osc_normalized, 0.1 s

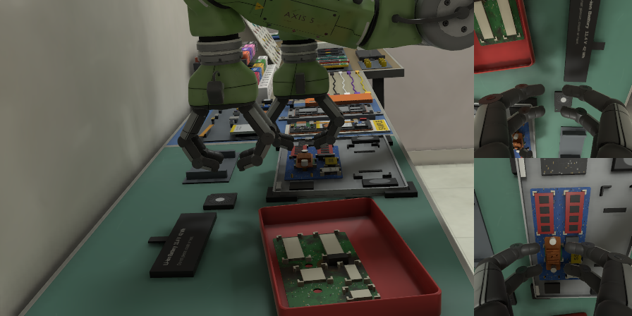R 429 68 40, 0 0 -100, -100 1 0, 33, tips 19 -25 130, 18 24 131, -18 24 130, -18 -24 130. L 531 264 73, 0 0 -100, 100 -1 0, 23, tips 18 20 131, 18 -19 130, -18 -19 130, -18 19 130. Base. Camera 419 1044 324, 12 -95 -29, -99 -10 -8

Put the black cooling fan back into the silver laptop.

[0.007, -0.029, 0.068, 0.000, 0.000, 0.000, 0.29, 0.000, 0.000, 0.000, 0.000, 0.000, 0.000, 0.000, 0.000, 0.000, 0.000, 0.000, 0.000, 0.034, -0.065, -0.047, 0.000, 0.000, 0.000, 0.22, 0.000, 0.017, 0.003, 0.000, -0.015, 0.006, 0.000, -0.015, 0.006, 0.000, 0.015, 0.006, 0.000, 0.000, 0.000]
